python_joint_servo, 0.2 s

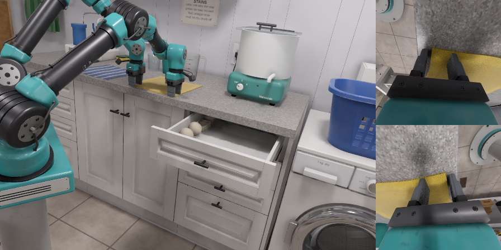R joints -32 62 69 -19 61 -77, 696 117 925, 0 0 -100, -87 -50 0, 46. L joints 1 31 111 -31 42 -37, 580 320 926, -1 0 -100, 87 50 0, 45. Camera 11 -1024 1325, 52 76 -39, 84 -53 10
right.servo_j([-0.556, 1.088, 1.198, -0.338, 1.070, -1.344])
right.gripper.move(0.046)
left.servo_j([0.013, 0.536, 1.944, -0.538, 0.739, -0.643])
left.gripper.move(0.045)

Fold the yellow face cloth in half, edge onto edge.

right.servo_j([-0.554, 1.095, 1.191, -0.332, 1.077, -1.349])
right.gripper.move(0.029)
left.servo_j([0.015, 0.540, 1.946, -0.542, 0.733, -0.639])
left.gripper.move(0.029)
